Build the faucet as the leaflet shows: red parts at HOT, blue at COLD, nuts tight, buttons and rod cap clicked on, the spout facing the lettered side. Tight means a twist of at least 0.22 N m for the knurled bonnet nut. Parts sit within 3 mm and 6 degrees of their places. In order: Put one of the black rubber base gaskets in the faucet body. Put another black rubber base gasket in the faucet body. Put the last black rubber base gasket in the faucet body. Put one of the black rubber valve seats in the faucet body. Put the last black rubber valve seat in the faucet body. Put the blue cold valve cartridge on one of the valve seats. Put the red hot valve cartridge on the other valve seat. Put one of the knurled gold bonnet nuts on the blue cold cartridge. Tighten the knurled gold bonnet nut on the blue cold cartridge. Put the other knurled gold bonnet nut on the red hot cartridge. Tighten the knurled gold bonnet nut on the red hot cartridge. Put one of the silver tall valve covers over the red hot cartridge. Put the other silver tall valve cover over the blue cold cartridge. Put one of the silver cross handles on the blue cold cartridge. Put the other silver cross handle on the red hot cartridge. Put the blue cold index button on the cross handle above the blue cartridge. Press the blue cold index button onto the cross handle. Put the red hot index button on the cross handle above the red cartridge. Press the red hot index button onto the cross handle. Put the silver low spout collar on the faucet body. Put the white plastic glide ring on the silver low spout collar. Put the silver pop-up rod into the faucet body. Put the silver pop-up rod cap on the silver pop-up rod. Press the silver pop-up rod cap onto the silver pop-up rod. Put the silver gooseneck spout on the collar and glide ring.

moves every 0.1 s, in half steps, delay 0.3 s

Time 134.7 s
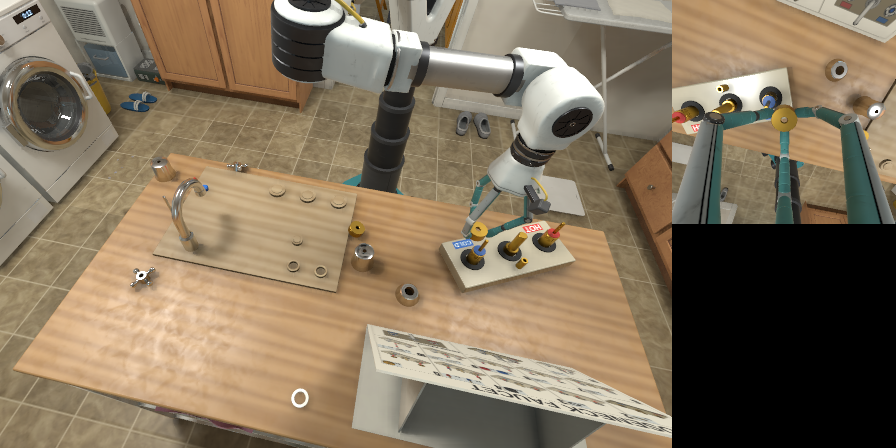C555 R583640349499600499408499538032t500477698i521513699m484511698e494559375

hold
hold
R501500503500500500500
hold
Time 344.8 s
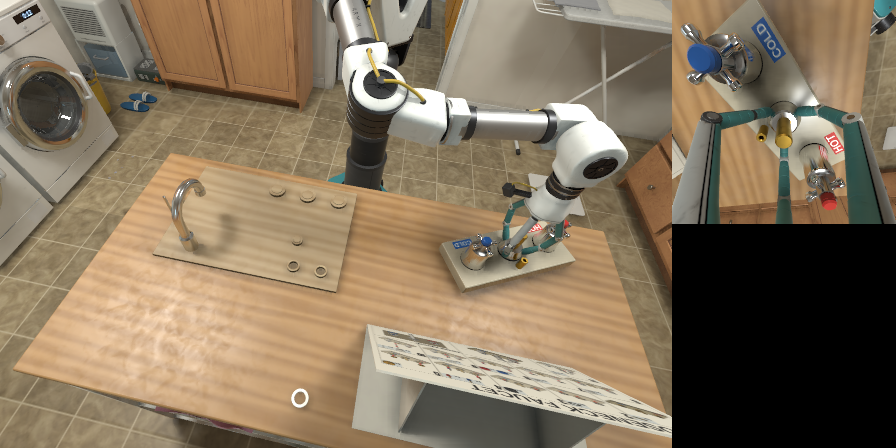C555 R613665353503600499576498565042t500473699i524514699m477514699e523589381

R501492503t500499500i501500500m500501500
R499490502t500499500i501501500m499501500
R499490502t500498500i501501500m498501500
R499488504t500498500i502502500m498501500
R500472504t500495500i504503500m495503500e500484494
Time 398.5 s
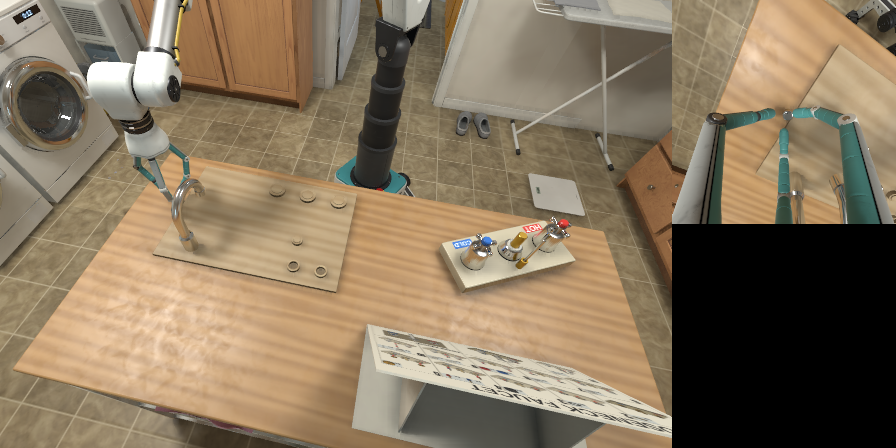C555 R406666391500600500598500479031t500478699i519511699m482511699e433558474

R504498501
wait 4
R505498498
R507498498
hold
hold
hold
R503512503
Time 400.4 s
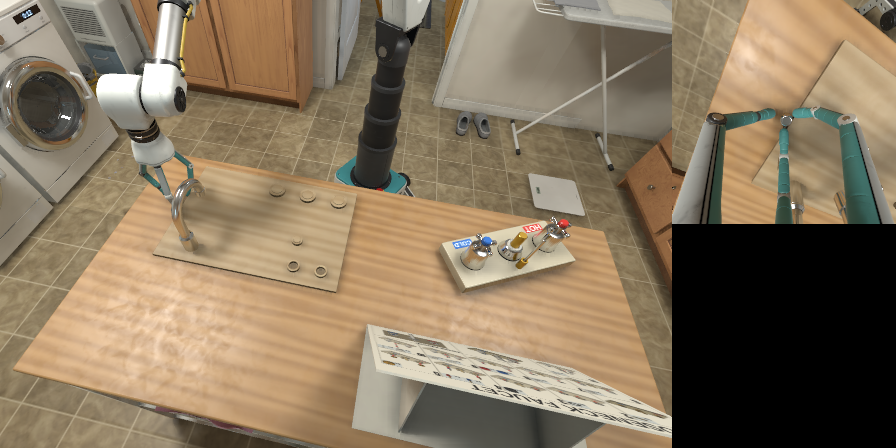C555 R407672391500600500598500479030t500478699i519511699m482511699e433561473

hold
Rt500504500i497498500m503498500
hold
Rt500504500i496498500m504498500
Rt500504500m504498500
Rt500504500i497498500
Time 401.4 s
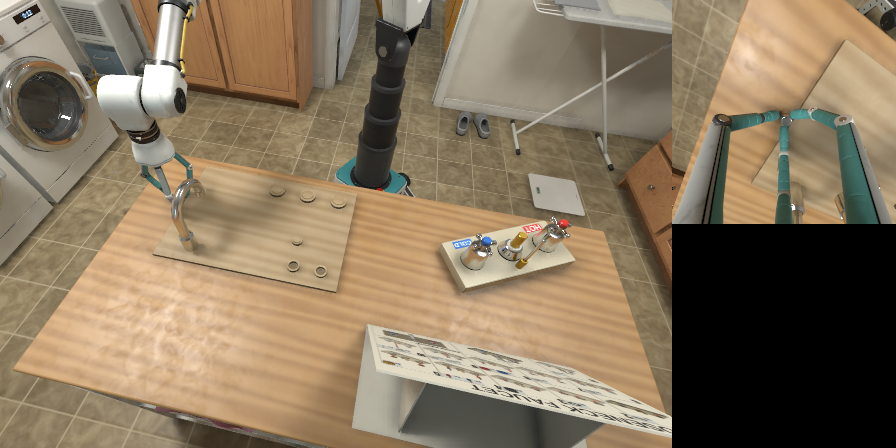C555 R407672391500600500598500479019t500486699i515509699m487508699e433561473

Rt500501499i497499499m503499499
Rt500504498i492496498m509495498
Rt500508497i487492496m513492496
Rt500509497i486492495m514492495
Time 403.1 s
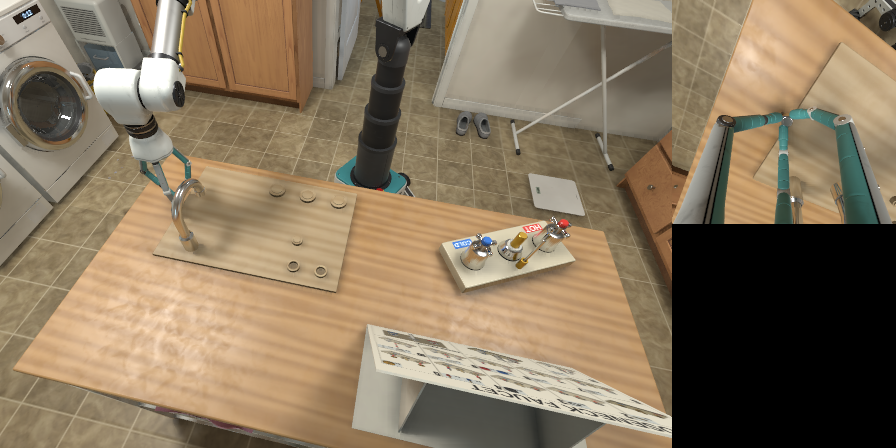C555 R407668391500600500598500479014t500491698i515508699m488506699e433559474

hold
hold
R504470501
R504442501
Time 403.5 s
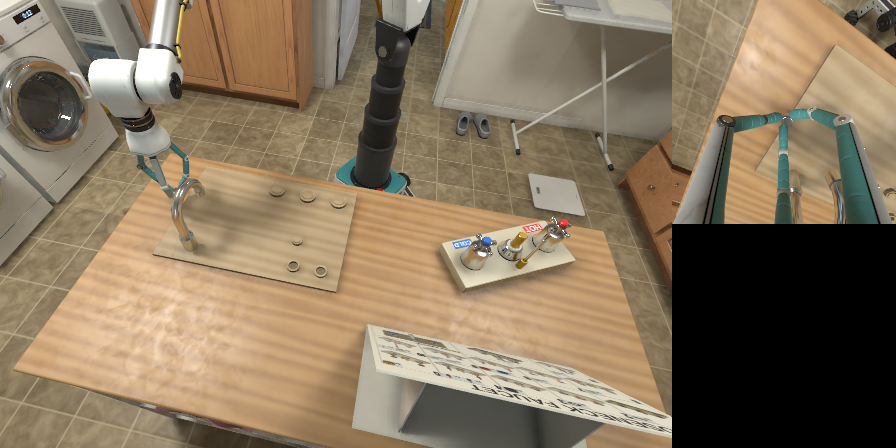C555 R407665391500600500598500479014t500491698i515508699m488506699e433558475

R508404501
R518380503e499464513
R548380499e501462515
R582392499
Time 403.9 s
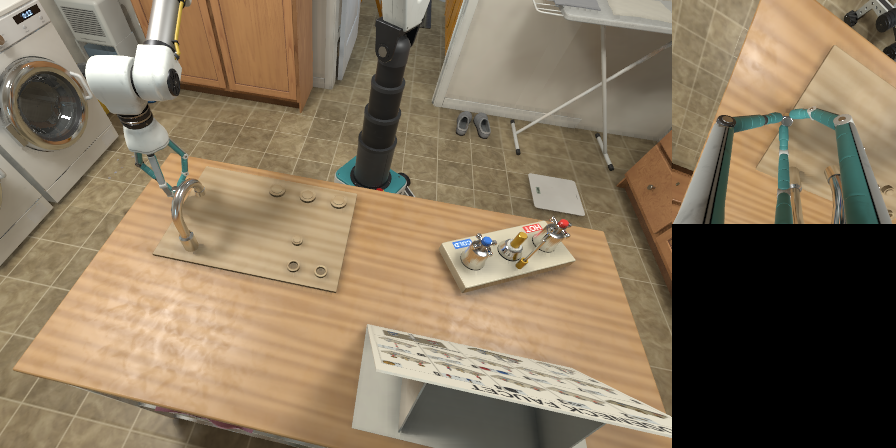C555 R407662391500600500598500479014t500491698i515508699m488506699e433556476

R612420498503500499500
R634442498
R644458498
R649466497501500498500
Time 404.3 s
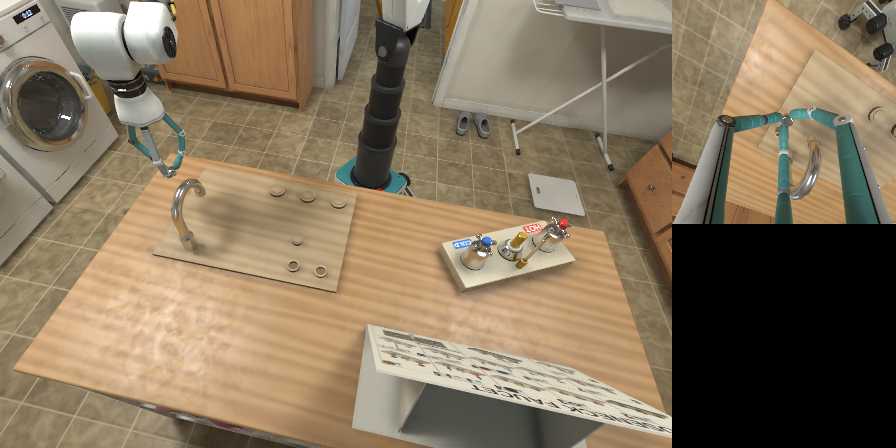C555 R412644391500600499598500479014t500491698i515508699m488506699e433549480

R650468495e503490480
R650470493e503496471
R649472491e504502456
R648474488501502498500
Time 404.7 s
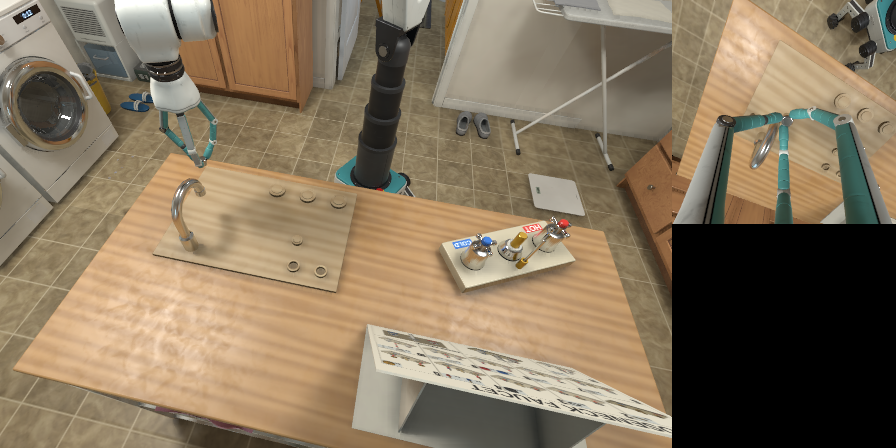C555 R433636390499600500598501479014t500491698i515508699m488506699e433543482

R648476484
R649478480
R650480476e517506412
R649484474e519514405
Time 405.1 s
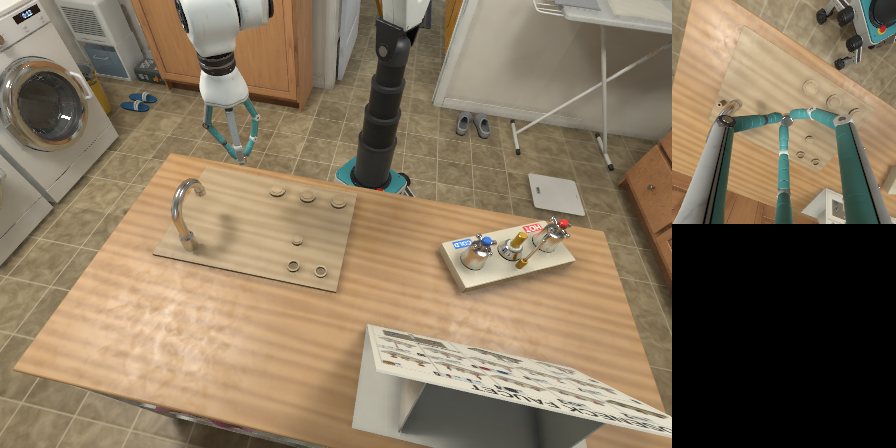C555 R457631389500600500598500479014t500491698i515508699m488506699e434542477

R649486469501500498500e526520394
R648488465e532522388
R645492462e541524383
R646494460t500507498i485494495m514495495e548526381
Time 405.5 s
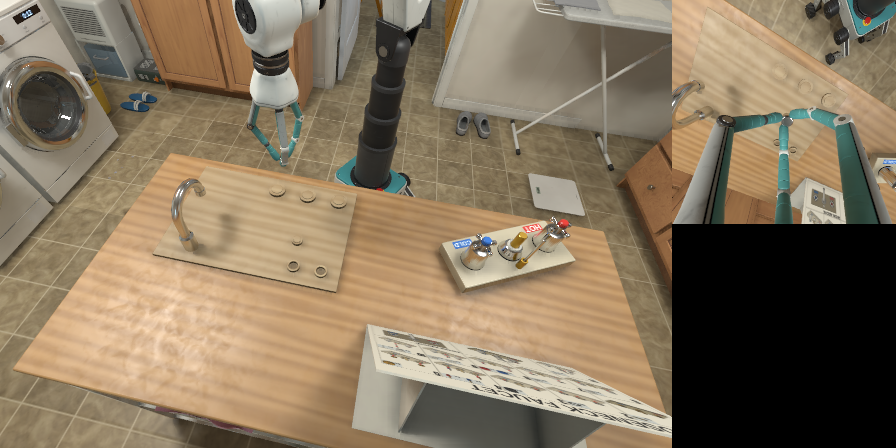C555 R480628385500600500598500478014t500491698i515508699m488506699e436542465

R644494459e557528380
R644494459501502498500e565530381
R645494457e576532381
R644496459e582536386
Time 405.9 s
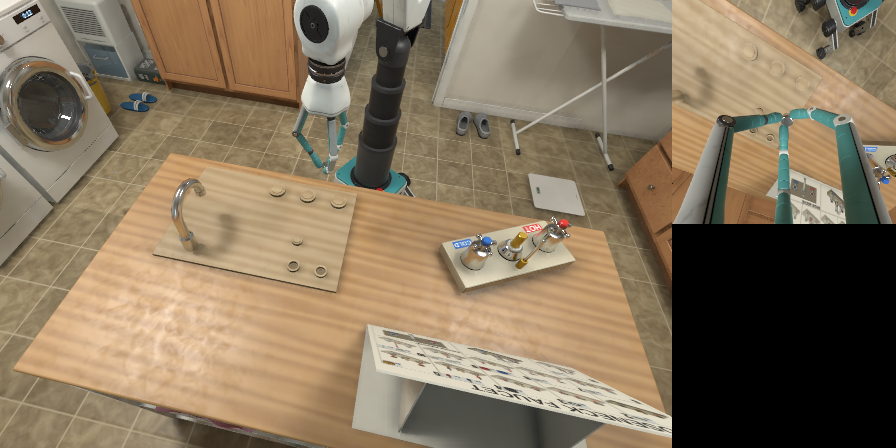C555 R504627378500600500598500478014t500491698i515508699m488506699e442545446

R644496459499500497500e589542391
R644496459
R644494459
R642494458
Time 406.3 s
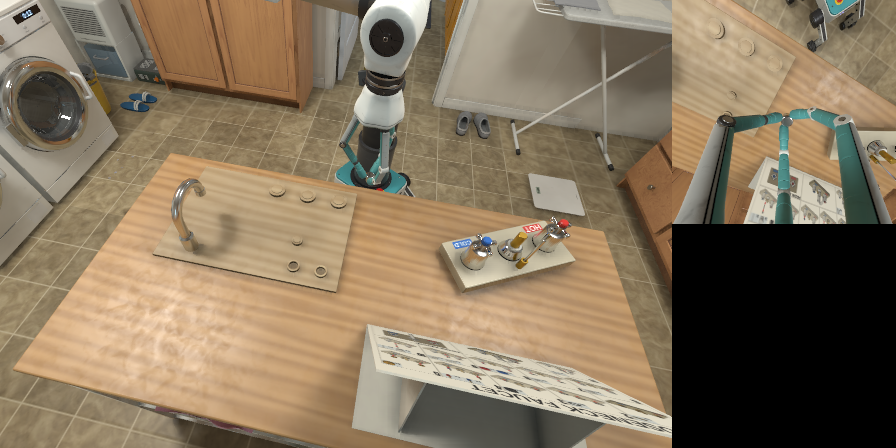C555 R527627371501600501597499477013t500491698i515508699m488507699e453550427

R642494460
R642494460498502499500
R642494460
R642494460
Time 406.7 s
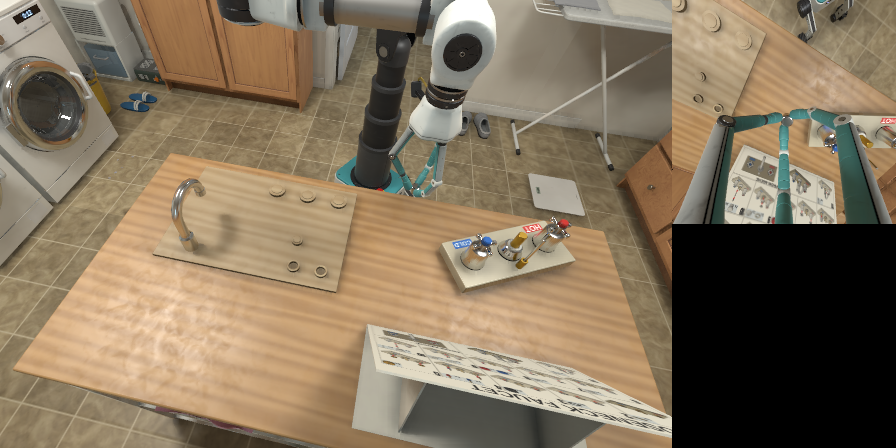C555 R550626364501600501597499478013t500491698i515508699m488507699e470557410

R644494461
R642494460
R642492460e644514465
R642494460e647504473
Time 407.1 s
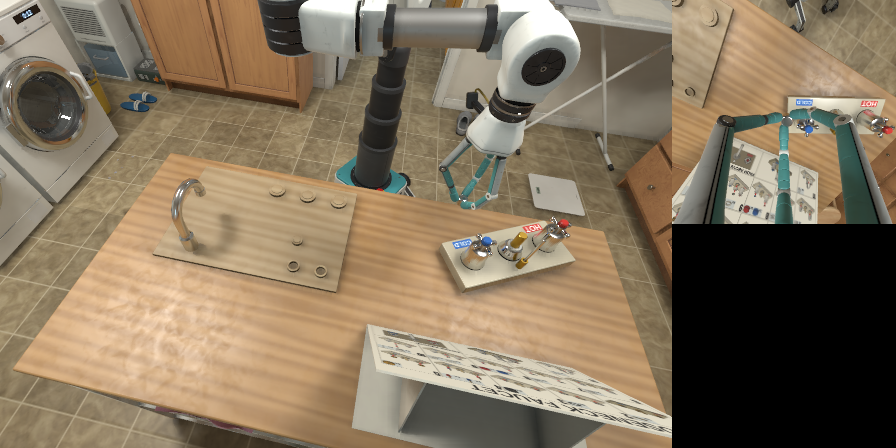C555 R572626356501600501597499477013t500491698i515508699m488507699e490563398

R639494461499500497500
R630496464
R601504472
R567516483498502499500
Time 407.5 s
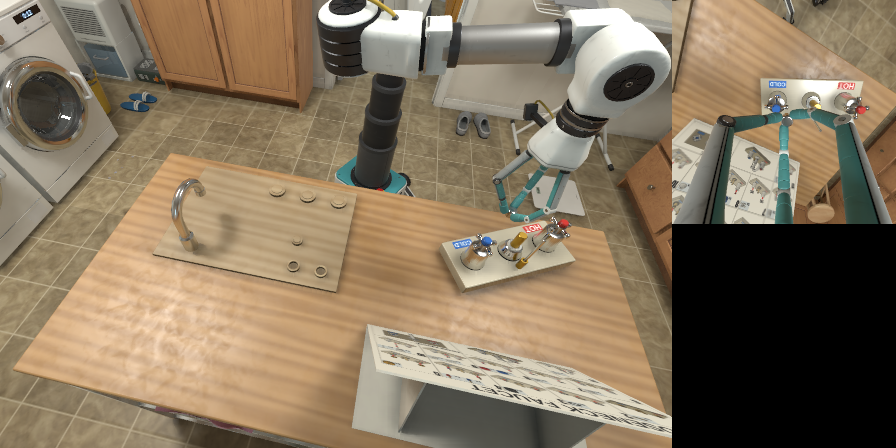C555 R595626349502600501597499477013t500491698i515508699m488507699e514566392

R533518493
R513512499
hold
R501502503
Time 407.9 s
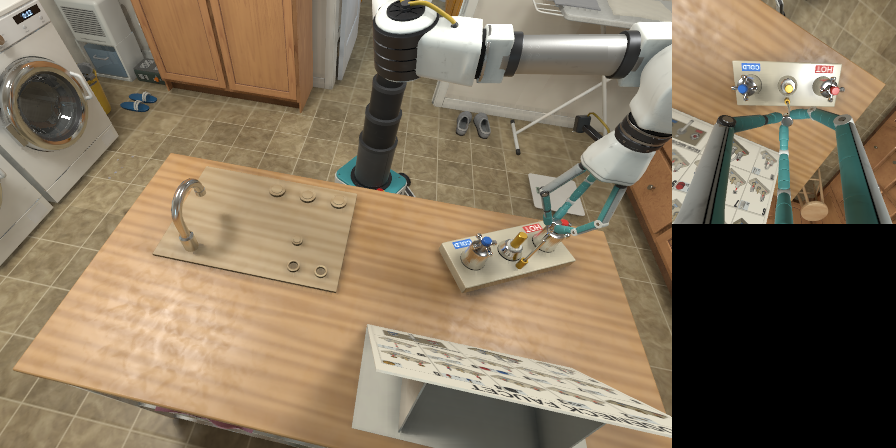C555 R614626344502600502597498477013t500491698i515508699m488507699e533566390

hold
hold
hold
hold
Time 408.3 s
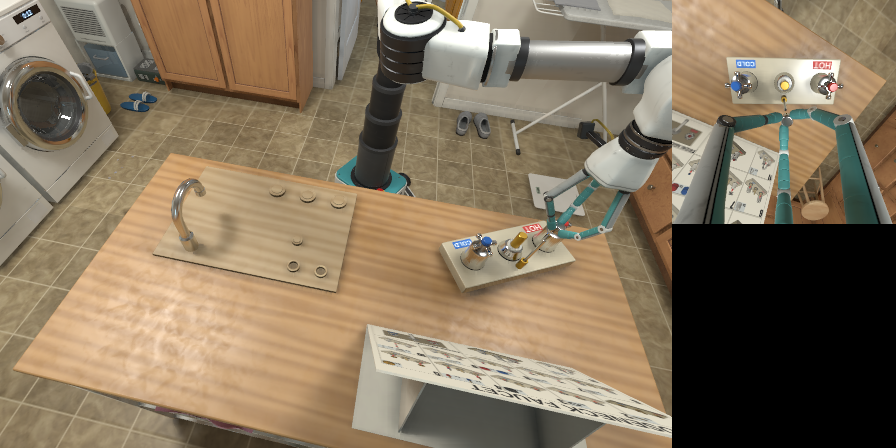C555 R615628343502600501597498476013t500491698i515508699m488507699e535567391

hold
hold
hold
R495498507
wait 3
R500496504
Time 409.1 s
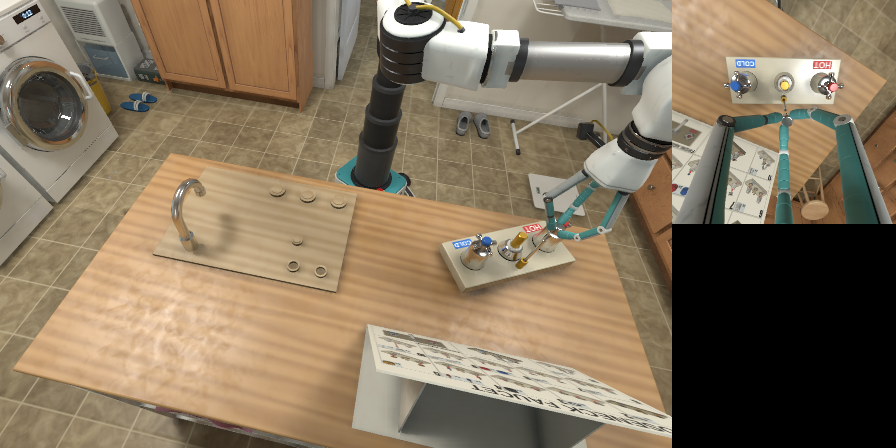C555 R615629343502600501597498476013t500491698i515508699m488507699e535567391

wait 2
R500510504t501506498i485492494m513495495
R500526504
R500536504
R500534504
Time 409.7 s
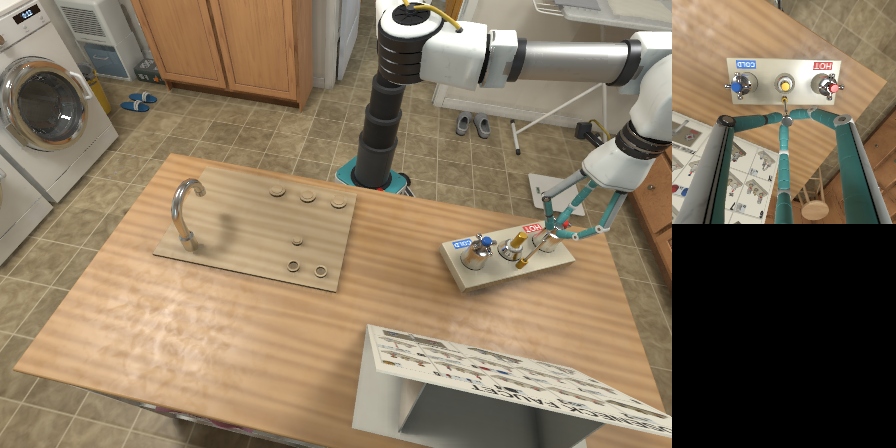C555 R615629343502600501597498476013t500491698i515508699m488507699e534567391

R500522504
hold
R500502504
hold
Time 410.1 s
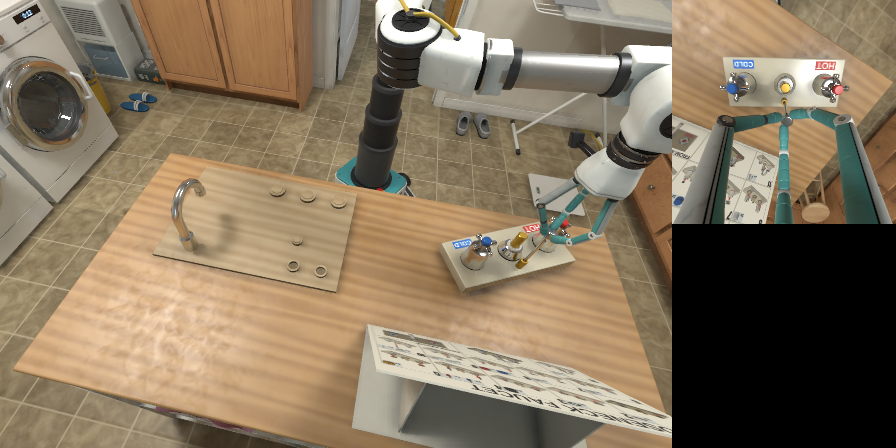C555 R615634343502600501597498476013t500491698i515507699m488507699e534569391

hold
R499498502
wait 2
Rt501506498i484494495m513494495
hold
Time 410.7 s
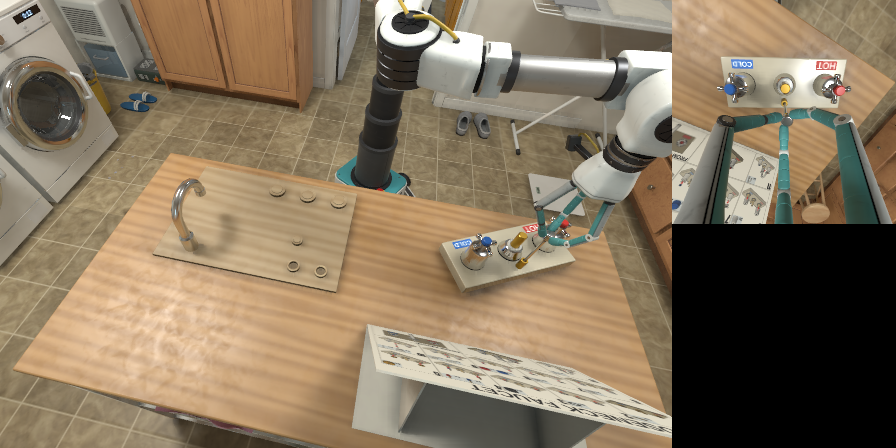C555 R615636343502600501597498476013t500491698i515507699m488507699e534570391

R500496504
hold
R500500504
R500504504
